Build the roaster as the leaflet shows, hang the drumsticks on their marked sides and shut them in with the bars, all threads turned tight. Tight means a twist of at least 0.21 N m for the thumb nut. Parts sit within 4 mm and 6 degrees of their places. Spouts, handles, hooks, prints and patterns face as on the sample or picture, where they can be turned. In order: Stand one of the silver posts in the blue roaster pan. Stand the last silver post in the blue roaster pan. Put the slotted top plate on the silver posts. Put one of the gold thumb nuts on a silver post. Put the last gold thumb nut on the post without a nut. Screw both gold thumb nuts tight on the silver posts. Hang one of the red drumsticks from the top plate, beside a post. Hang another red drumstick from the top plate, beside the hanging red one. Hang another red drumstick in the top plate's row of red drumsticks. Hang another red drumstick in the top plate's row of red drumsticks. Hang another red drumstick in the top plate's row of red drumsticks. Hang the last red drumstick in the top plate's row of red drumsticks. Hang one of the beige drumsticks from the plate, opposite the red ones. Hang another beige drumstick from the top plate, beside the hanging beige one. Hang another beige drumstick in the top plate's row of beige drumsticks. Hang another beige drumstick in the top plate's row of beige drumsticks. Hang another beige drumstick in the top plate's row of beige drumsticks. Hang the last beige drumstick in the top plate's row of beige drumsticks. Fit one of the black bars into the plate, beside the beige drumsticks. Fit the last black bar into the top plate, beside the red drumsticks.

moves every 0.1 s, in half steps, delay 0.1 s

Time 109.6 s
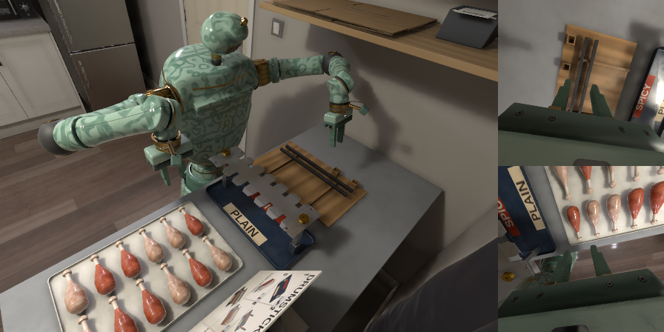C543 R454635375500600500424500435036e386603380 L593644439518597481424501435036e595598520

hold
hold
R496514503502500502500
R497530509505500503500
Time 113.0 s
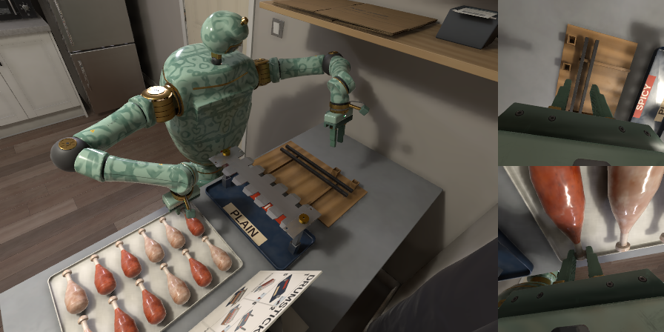C543 R451681385486598516424500435021e388615378 L593644439518597481424501435036e595598521

R528418470484500486500
R537406460482500485500
R540404454482500485500
R536402458486500486500
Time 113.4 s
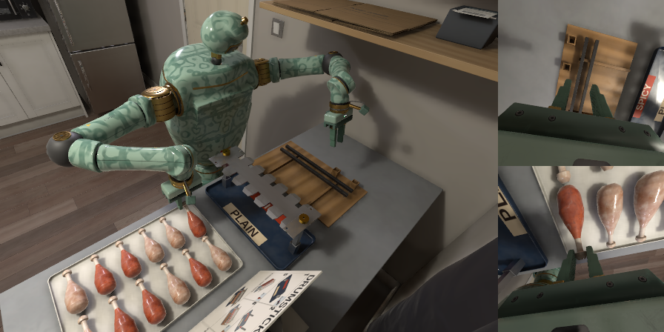C543 R458664377495600505424500435021e388610378 L593644439518597481424501435036e595598521

R530398471489500492500e519464491
R527396492493500495500e527456490 Le500496500
R528394510
R532400528
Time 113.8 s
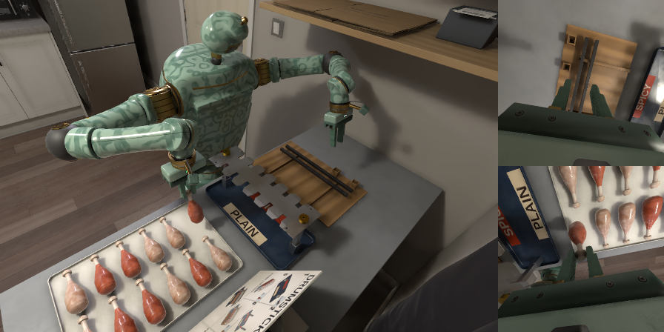C543 R464642374500600499424500435021e393602376 L593644439518597481424501434036e595597521

R536402541
R539404547
R540406549
R544416552
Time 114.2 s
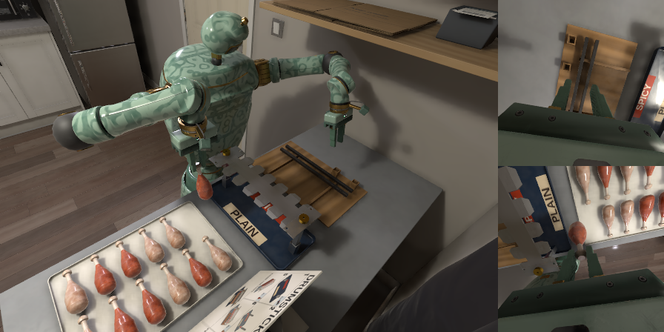C543 R472622383500600499424500435021e405590374 L593644439518597481424501435036e595597521

R549428557500502500500
R558454566
R568478575
R573494582
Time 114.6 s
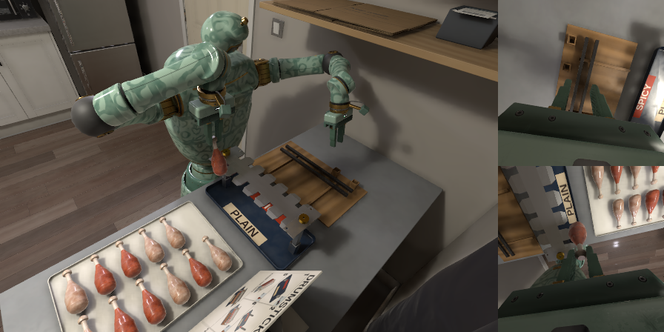C543 R485611396500600499423499436021e422581374 L593644439518597481424501435036e595597521

R574500586
R574502586
R576502586
R573508582
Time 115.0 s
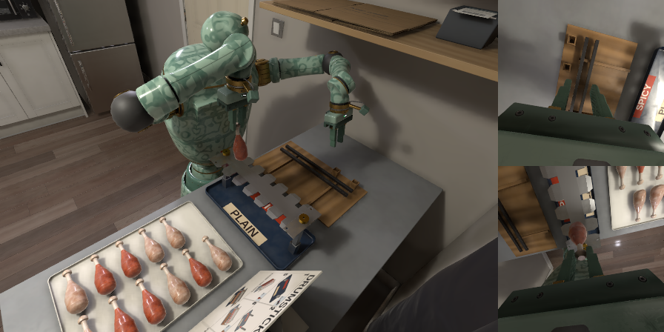C543 R501611414500600499423499436021e444578377 L593644439518597481424501435036e595597521

R566518575
R549544555
R531570534
R512592512
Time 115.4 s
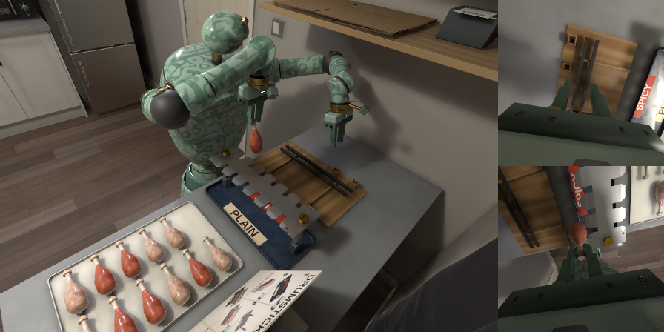C543 R512620427500600499423499436021e460583381 L593644439518597481424501435036e595597521

R500602500
R491596493
R489582492
R489562492
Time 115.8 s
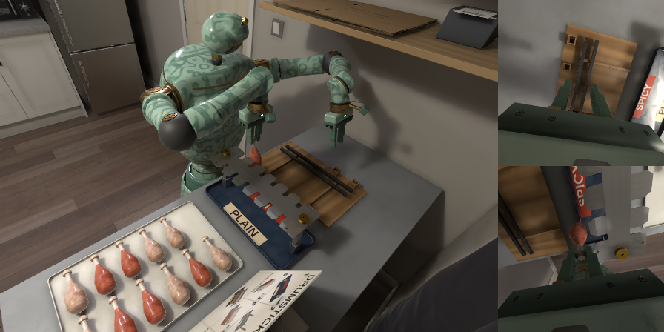C543 R511640426500600499424500436021e460596376 L593644439518597481424501435036e595597521

R491540495
R496518499
hold
hold
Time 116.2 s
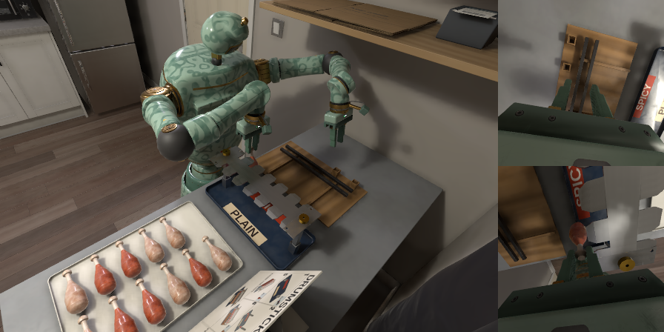C543 R510646425500600499424500435021e460599375 L593644439518597481424501435036e595597521

hold
R495498497503500504500
R491498491507498509500
R481500483511498517500
R472502478513498522500
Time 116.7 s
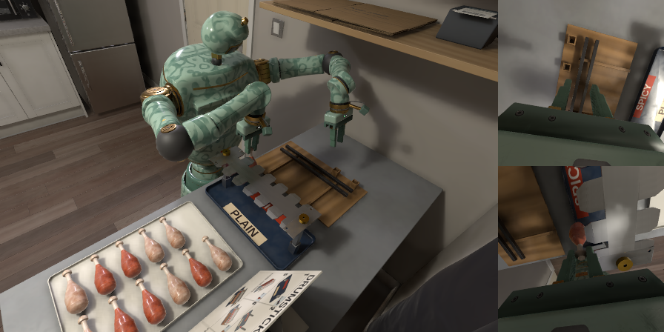C543 R509646424496600503424499435021e458600374 L593644439518597481424501435036e595597521

R468502472511500517500
R468502472505500509500
R475504480
R484504488
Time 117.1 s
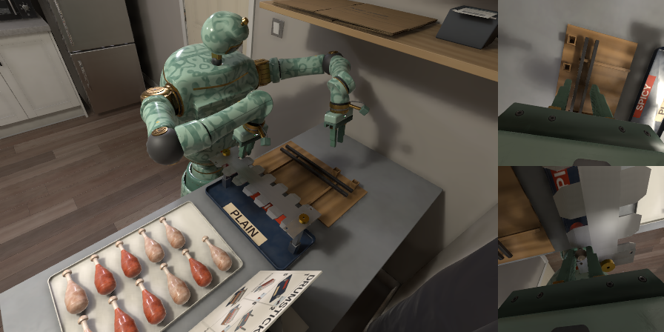C543 R503646418485598510425495434021e452601371 L593644439518597481424501435036e595597521

hold
hold
hold
R500498500500500500515
